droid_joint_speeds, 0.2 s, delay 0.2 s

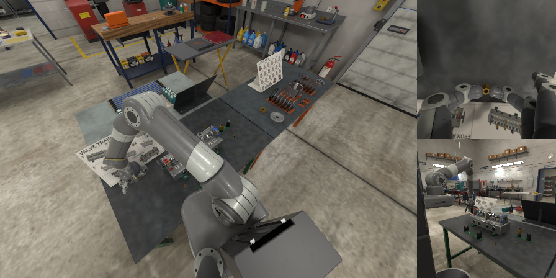R joints -24 58 25 94 -49 41 -47, 486 391 83, 1 1 -100, -28 96 1, 10, tips 0 -18 157, 30 102 173, 0 14 160, -30 101 173. Torso joints 900. Base. Head -26 55. Camera 5 125 959, 52 -26 -82, -44 -90 0

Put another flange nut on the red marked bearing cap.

[0.28, -0.57, 0.09, 0.37, 0.25, 0.16, 0.13, 1.00, 0.000, 0.000, 0.000, 0.000, 0.000, 0.000, 0.000, 0.000, 0.000, 0.000, 0.000, 0.000, 0.000, 0.000, 0.000, 0.00, 0.00, 0.00]
